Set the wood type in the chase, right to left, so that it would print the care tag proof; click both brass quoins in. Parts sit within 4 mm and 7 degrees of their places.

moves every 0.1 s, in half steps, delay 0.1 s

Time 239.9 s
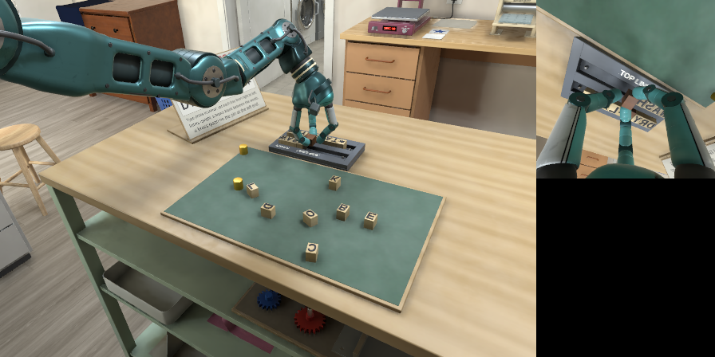C534 R521611458505600505416501554022t500484651i518510652m481511652e464554411

hold
hold
hold
hold
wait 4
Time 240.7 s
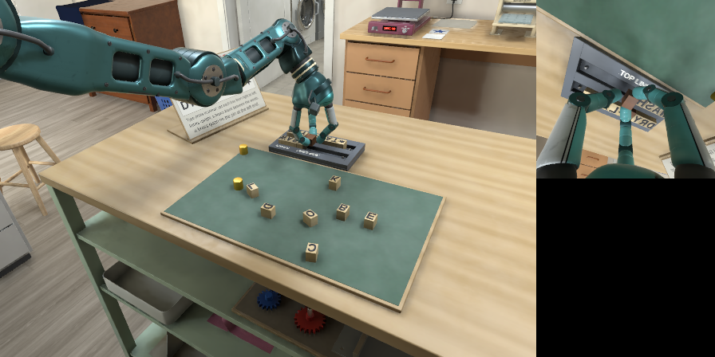C534 R521611458504600505416501554022t500484651i518510652m481511652e464554411

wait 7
R498502501
R497504502
R497508502
R498510501
R500512500
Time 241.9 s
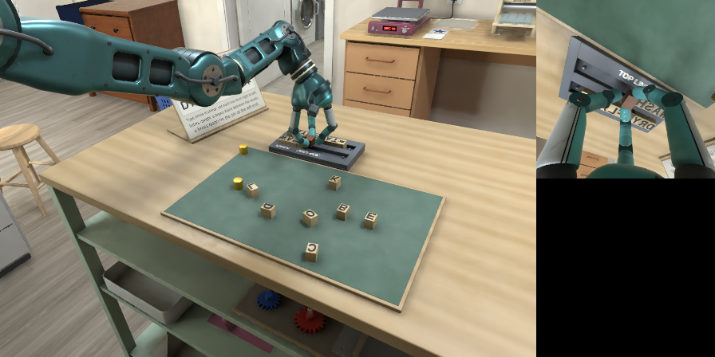C534 R521612458505600505416501554022t500484651i518510652m481511652e464554411

R500510500
R500510500
R500510500
R497506502
